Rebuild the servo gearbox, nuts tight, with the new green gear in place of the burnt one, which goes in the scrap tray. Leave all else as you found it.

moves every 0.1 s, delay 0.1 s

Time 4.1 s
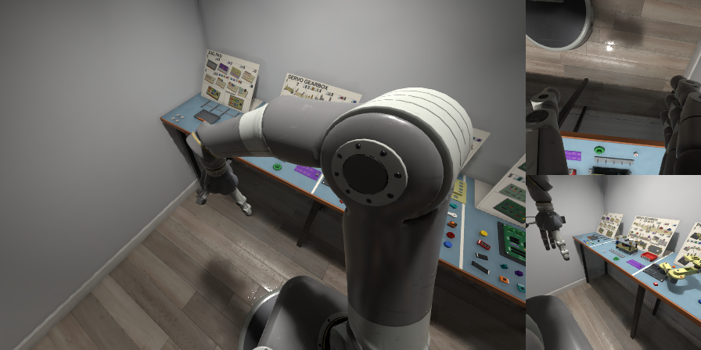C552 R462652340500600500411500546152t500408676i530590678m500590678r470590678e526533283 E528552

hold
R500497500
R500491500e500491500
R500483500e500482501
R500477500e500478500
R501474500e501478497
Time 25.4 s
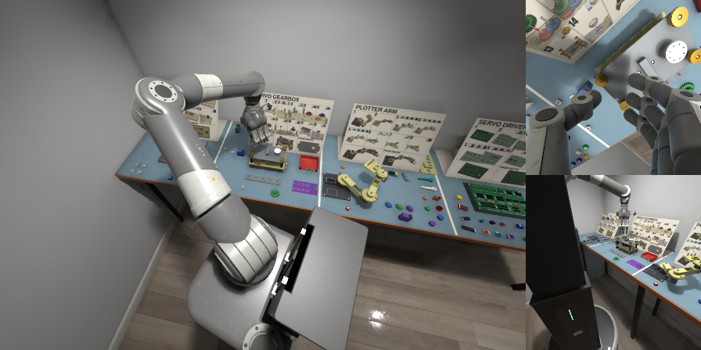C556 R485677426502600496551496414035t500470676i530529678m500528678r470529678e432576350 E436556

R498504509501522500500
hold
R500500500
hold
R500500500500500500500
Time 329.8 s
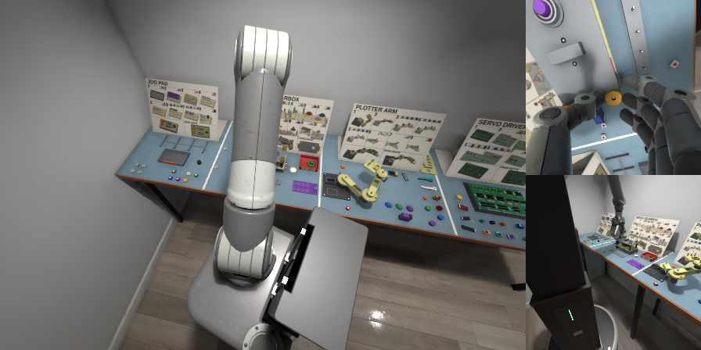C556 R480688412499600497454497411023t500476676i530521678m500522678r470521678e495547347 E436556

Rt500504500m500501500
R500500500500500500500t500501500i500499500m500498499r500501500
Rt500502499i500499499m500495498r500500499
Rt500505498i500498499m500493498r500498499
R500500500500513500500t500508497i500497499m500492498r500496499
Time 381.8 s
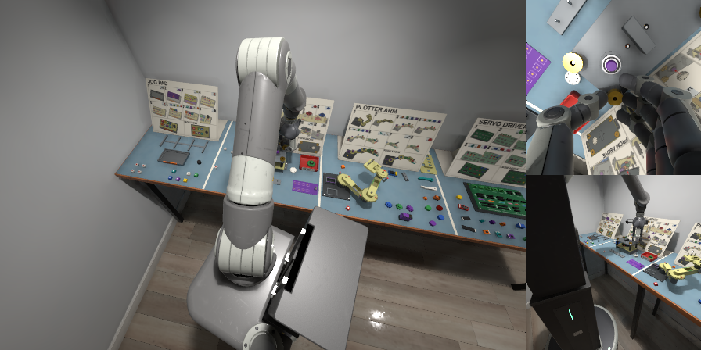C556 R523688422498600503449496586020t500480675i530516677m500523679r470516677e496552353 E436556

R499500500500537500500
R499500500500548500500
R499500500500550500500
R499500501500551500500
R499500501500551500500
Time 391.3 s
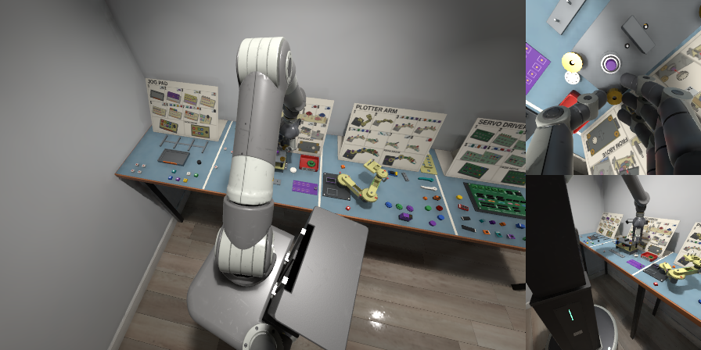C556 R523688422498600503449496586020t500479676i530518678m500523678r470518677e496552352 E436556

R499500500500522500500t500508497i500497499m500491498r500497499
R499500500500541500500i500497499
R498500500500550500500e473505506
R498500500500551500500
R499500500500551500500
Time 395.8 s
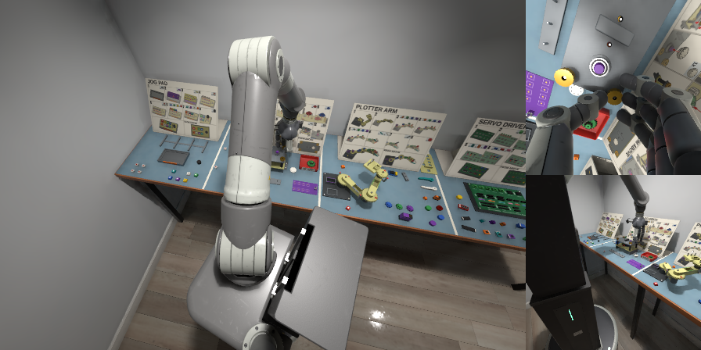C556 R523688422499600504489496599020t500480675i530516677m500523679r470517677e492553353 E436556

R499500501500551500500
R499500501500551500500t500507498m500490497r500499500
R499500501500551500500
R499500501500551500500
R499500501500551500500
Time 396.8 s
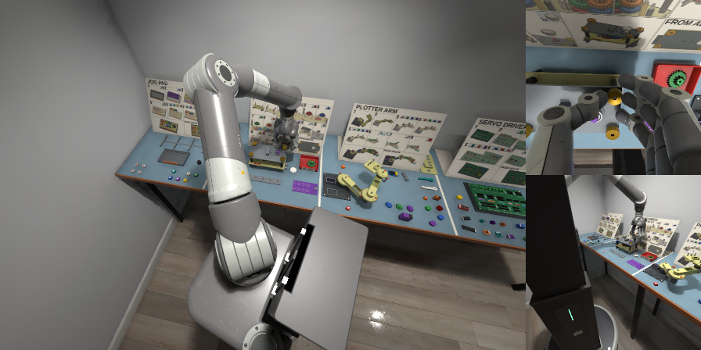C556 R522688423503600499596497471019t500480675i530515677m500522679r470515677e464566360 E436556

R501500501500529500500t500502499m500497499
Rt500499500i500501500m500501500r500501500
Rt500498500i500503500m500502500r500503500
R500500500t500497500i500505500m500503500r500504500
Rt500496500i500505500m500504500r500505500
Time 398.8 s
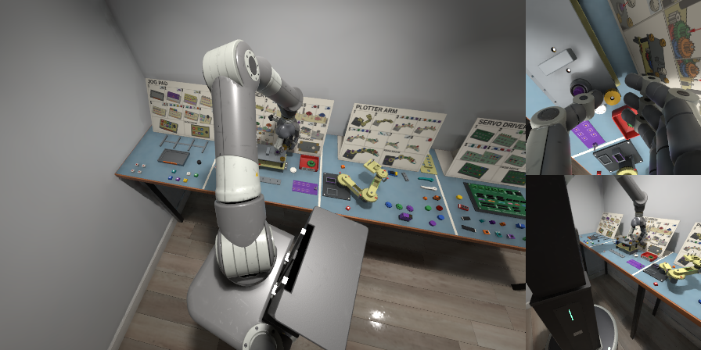C556 R523688423502600503557496582030t500473676i530525678m500526678r470525678e478557357 E436556

R500499500500450500500
R500500500499450500500
R500500499499449500500
R501500498500453501500t500504500i500496500m500496500r500496500
R502499498500471501500i500495500m500495500r500495500
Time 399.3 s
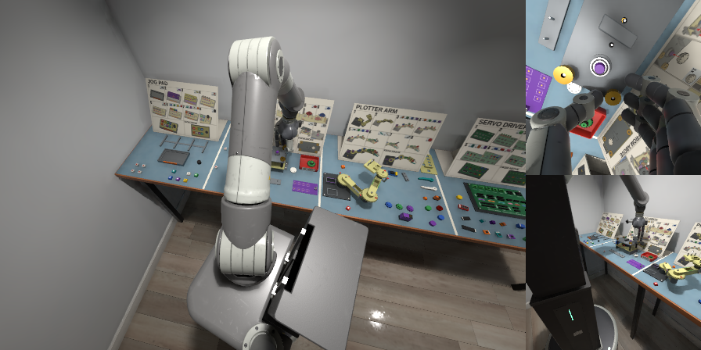C556 R523688423499600503464497593029t500473676i530525678m500526678r470525678e492553353 E436556

R501499500500491500500t500505500i500495500m500495500r500495500
Rt500505500i500495500m500500499r500495500
Rt500504500i500496500m500501499r500496500
R500500499t500501500i500499500m500498500r500499500
R499500500500500500500t500504498i500499499m500495499r500499499
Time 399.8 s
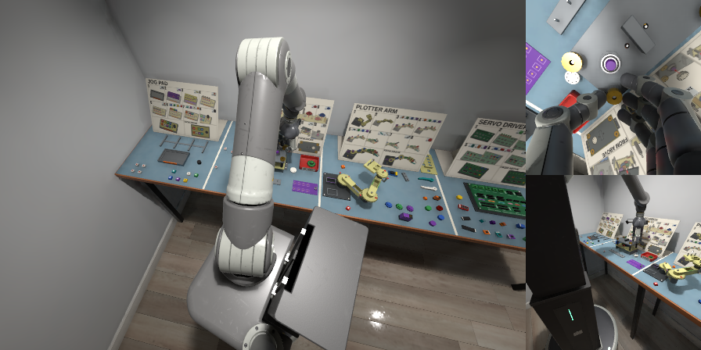C556 R523688423498600503449497586023t500478676i530518678m500524678r470518678e496553353 E436556

R499500500t500507497i500498499m500493499r500498499
R500500500500504500500t500508497
R499500500500522500500t500509497i500497499m500493498r500497499
R499500500500541500500
R498500500500550500500m500492498r500498499
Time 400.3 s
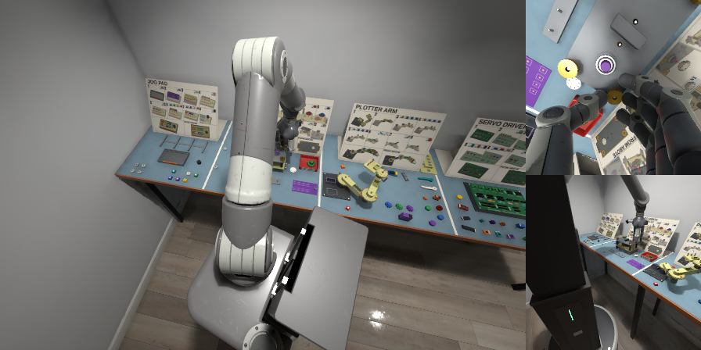C556 R523688422499600503470497595020t500480675i530515677m500523678r470515677e494553353 E436556

R498500500500551500500
R499500501500551500500i500499500
R499500501500551500500r500499500e471510507
R499500501500551500500
R499501501500551499500m500491498
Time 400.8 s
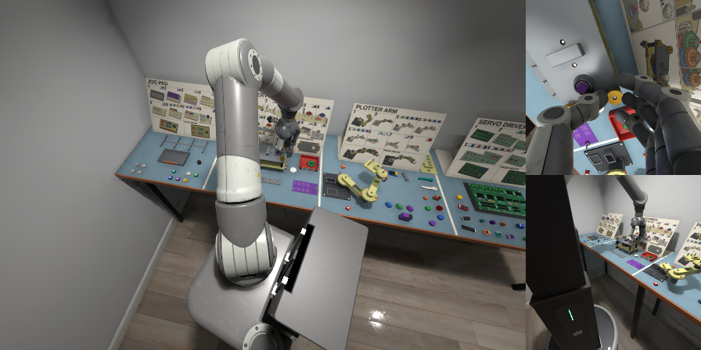C556 R522688422502600503563497578019t500480675i530514677m500523678r470514676e480556356 E436556

R500501501500551499500
R500500501500551500500
R500501501500551500500
R501501501500551500500
R501500501500551500500
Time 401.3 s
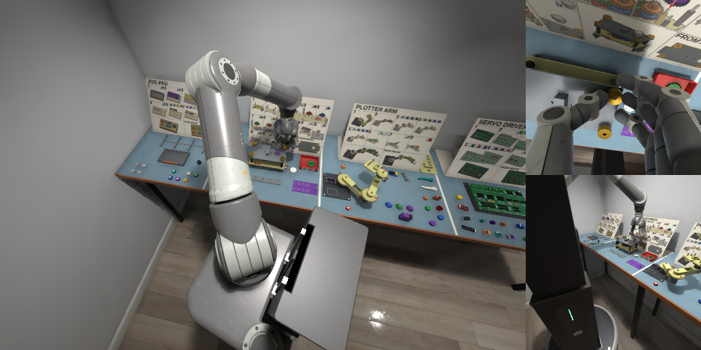C556 R522688423503600500599497490019t500480675i530514677m500523679r470513676e466564360 E436556

R501501501500547500500t500505498m500493498
R501501500500529500500t500502499m500498499
Rt500499500i500501500m500501500r500501500
R500500500500501500500t500498500i500503500m500502500r500503500
R500500500t500497500i500504500m500503500r500504500
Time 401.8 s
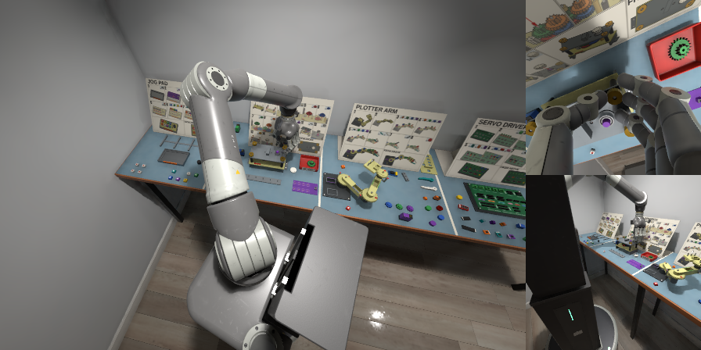C556 R522688423503600498579497439021t500479675i530514677m500524679r470514676e460571362 E436556

Rt500496500i500505500m500504500r500505500
Rt500495500i500508501r500508501
Ri500507501m500500499r500507501
R500500500r500506501
Rt500498501i500503501
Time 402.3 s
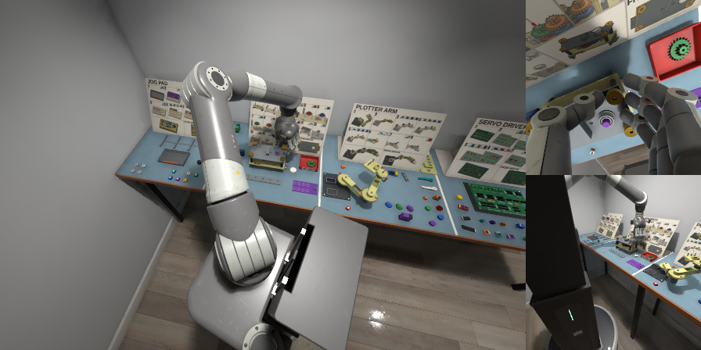C556 R522688423503600498579497439030t500474675i530523677m500527678r470522677e460572362 E436556

Rm500499500r500502501
hold
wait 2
R501500499500478500500
R502500498500456500500
R502500498500449500500
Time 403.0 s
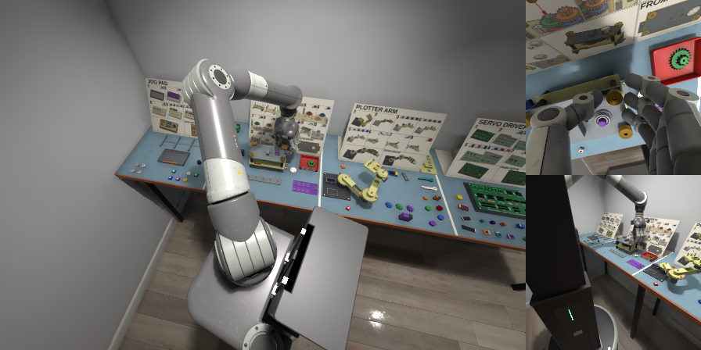C556 R523688423503600499591497459030t500472676i530525678m500526678r470525678e462570362 E436556

R500500499500449500500
R499500500500449499500
R500500500500449499500
R501500499500449500500
R501500499500450500500
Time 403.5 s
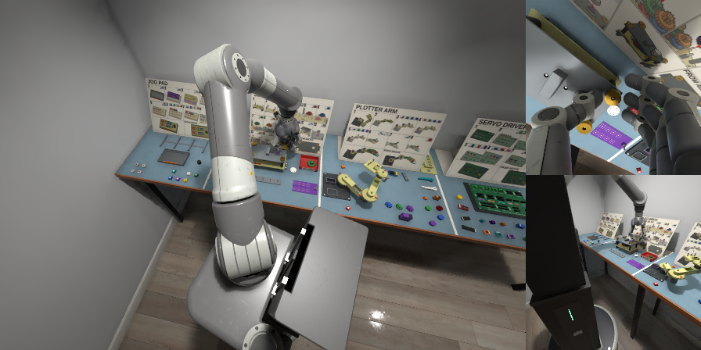C556 R523688423503600502584496554029t500473676i530525678m500525678r470525678e473560358 E436556

R500500499500450500500
R499500500500449500500
R500500500500449500500t500499500
R501500500500449500500
R501500499500449500500
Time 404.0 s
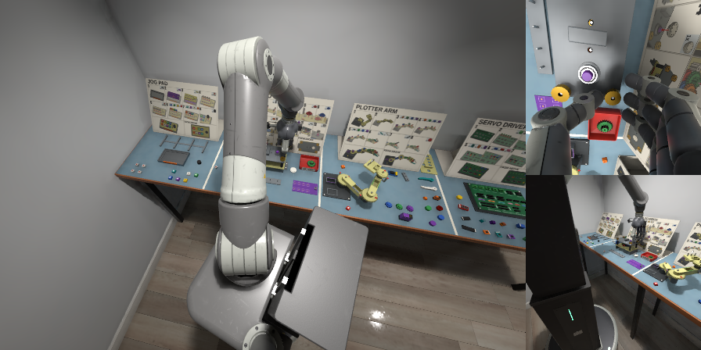C556 R523688423501600504502496600029t500473676i530525678m500525678r470525678e486554355 E436556

R501500498500453500500t500504500i500496500m500496500r500496500
R501500499500471500500t500505500i500495500m500495500r500495500
Rt500505500i500495500m500495500r500495500
Rt500505500i500495500m500500499r500495500
Rt500501500i500499500m500499500r500499500
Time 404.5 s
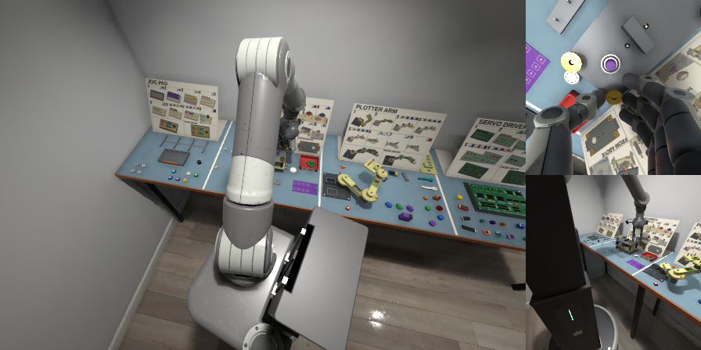C556 R523688423499600504449496586023t500477676i530520678m500523678r470521678e496552353 E436556

Rt500504498i500499499m500497499r500499499
Rt500506498i500498499m500494499r500498499
Rt500508497i500497499m500493498r500497499
R499499500500503500500r500497499
R499500500500522500500t500508497i500497499m500492498r500497499
R499500500500542500500
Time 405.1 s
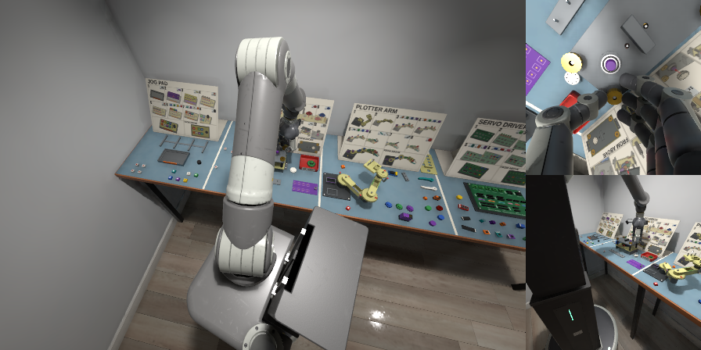C556 R523688422499600503451496587020t500479675i530516677m500523678r470517677e495552353 E436556

R498500500500550500500
R498500500500551500500
R499500500500551500500
R499500501500551500500
R499500501500551500500e472512507
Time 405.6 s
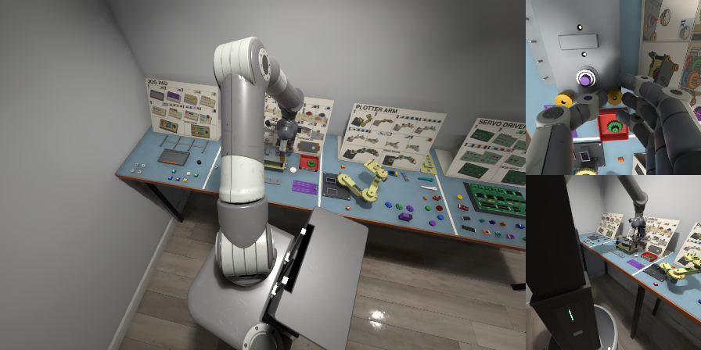C556 R523688422501600503538496592020t500480675i530515676m500523678r470515676e483555355 E436556

R499500501500551500500
R499500501500551500500
R500500501500550500500
R500500501500550500500
R500500501500551500500
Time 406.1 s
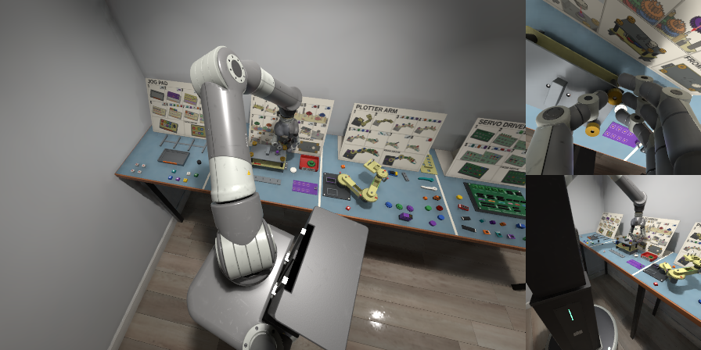C556 R522688423503600501598497520019t500480675i530515676m500523679r470515676e469562359 E436556

R501500501500551500500
R501500501500547500500t500505499m500493498
R501500500500529500500t500502499m500498499
Rt500499500i500501500m500501500r500501500
R500500500500501500500t500498500i500503500m500502500r500503500
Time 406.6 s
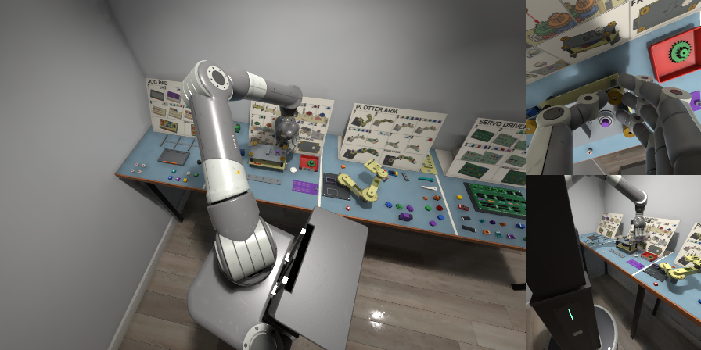C556 R522688423503600498580497440020t500480675i530515676m500523679r470515676e460571362 E436556

Rt500497500i500504500m500503500r500504500
Rt500496500i500505500m500504500r500505500
Rm500503500r500503500
R500500499t500497500i500505501m500500499r500505501
R500500499500496500500t500498500i500505501r500504501
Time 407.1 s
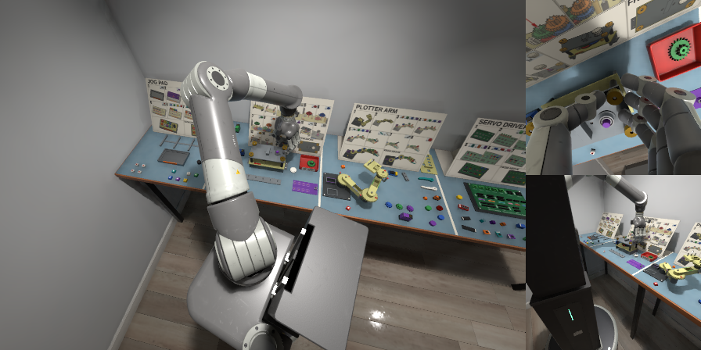C556 R522688423502600498579497439028t500476675i530519676m500527679r470520676e460571362 E436556

R501500499500478499500t500498500r500504501
R502500499500459499500i500503501m500499500r500503501
R502500499500450500500
R501500499500449500500t500499501
R500500499500449500500
